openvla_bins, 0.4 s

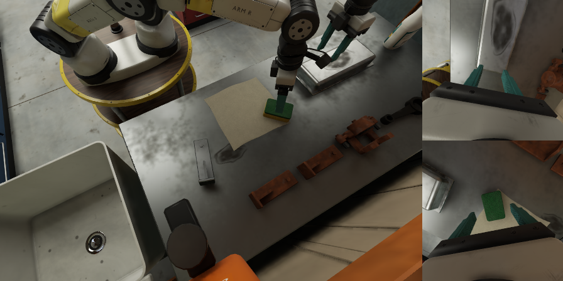R 236 -145 641, 19 44 88, -31 87 -37, 93. L 399 -304 658, 3 40 92, 46 81 -37, 52. Camera 629, -3 -40 -92

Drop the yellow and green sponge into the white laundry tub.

129 134 139 128 128 128 216 128 128 128 128 128 128 120
